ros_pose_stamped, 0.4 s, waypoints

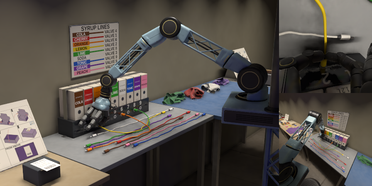R 903 87 44, 20 16 -97, 26 94 21, 1, tips 0 -15 159, 30 115 165, 0 9 160, -30 116 164. Base. Camera -77 2043 781, 34 -91 -24, -94 -35 0
pose: {position: {x: 0.9028, y: 0.0875, z: 0.0441}, orientation: {x: 0.142, y: 0.981, z: 0.095, w: 0.087}}
gripper: {position: 0.0009}
thumb: {thumb_x: 0.0000, thumb_y: -0.0149, thumb_z: 0.1586}
index: {index_x: 0.0303, index_y: 0.1147, index_z: 0.1654}
middle: {middle_x: 0.0000, middle_y: 0.0093, middle_z: 0.1603}
ring: {ring_x: -0.0303, ring_y: 0.1162, ring_z: 0.1639}
base: {forward: 0.0000, left: 0.0000, turn_left: 0.000}

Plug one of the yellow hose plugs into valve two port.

pose: {position: {x: 0.9175, y: 0.0822, z: 0.0481}, orientation: {x: 0.142, y: 0.981, z: 0.096, w: 0.093}}
gripper: {position: 0.0003}
thumb: {thumb_x: 0.0000, thumb_y: -0.0080, thumb_z: 0.1546}
index: {index_x: 0.0303, index_y: 0.1187, index_z: 0.1624}
middle: {middle_x: 0.0000, middle_y: -0.0019, middle_z: 0.1543}
ring: {ring_x: -0.0303, ring_y: 0.1142, ring_z: 0.1659}
base: {forward: 0.0002, left: 0.0000, turn_left: 0.000}
